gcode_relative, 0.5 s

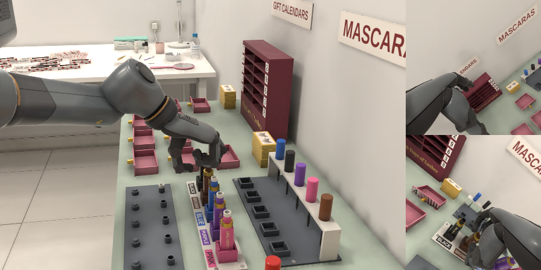R 523 -212 67, 8 0 -100, 100 4 8, 12, tips 18 26 107, 26 66 108, 6 44 72, -13 40 65. L 541 114 392, 0 0 -100, -100 0 0, 96, tips 17 13 122, 29 -106 123, 6 -107 125, -18 -107 121. Base. Camera 442 -925 448, 11 91 -39, 99 -12 0

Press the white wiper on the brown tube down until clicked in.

T1 G91 G1 X-14.0 Y6.4 Z24.7 A0.0 B-0.5 C0.0 S12.3
T1 M100 (thumb) 0.0 -1.0 0.7
T1 M100 (index) -0.1 -0.1 0.8
T1 M100 (middle) 0.0 0.7 3.5
T1 M100 (ring) 0.0 0.1 2.8
